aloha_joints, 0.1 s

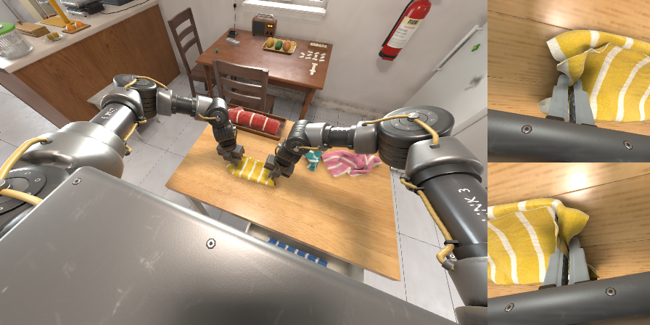R joints 84 -4 -123 80 -47 0 -4, 487 37 861, 0 18 -98, 0 -98 -18, 4. L joints 74 36 -103 97 -60 -10 -32, 486 219 861, 0 -18 -98, 0 -98 18, 4. Torso joints 838. Base. Camera 116 27 1519, 50 20 -84, 37 -93 0
[1.295, 0.629, -1.796, 1.694, -1.055, -0.176, -0.560, 0.04, 1.469, -0.073, -2.138, 1.399, -0.827, 0.002, -0.075, 0.04, 0.838, 0.000, 0.000, 0.000]

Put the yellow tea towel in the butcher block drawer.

[1.306, 0.649, -1.783, 1.715, -1.058, -0.157, -0.559, 0.00, 1.483, -0.051, -2.124, 1.432, -0.822, -0.003, -0.071, 0.00, 0.838, 0.000, 0.000, 0.000]
